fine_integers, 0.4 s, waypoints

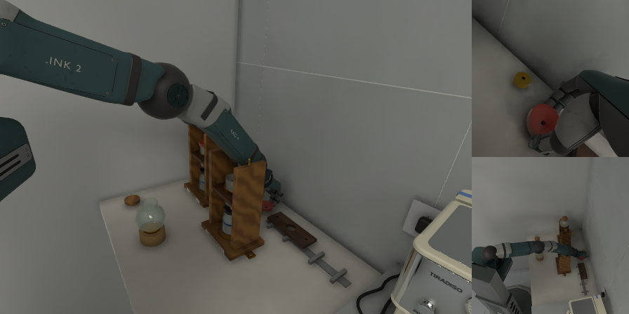R 521 -549 19, 7 5 -100, 52 -85 0, 47, tips 15 14 125, 21 76 125, 4 76 125. Base. Camera -214 -319 540, 90 -14 -41, -13 -99 4
52060,-54927,1916,-29923,-8479,-1307,4718,1544,1372,12457,2146,7608,12519,352,7572,12522,0,0,0

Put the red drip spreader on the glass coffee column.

51163,-54138,14270,-29931,-8468,-1293,3254,1584,2510,12350,2122,6993,12441,375,7149,12434,7,0,6
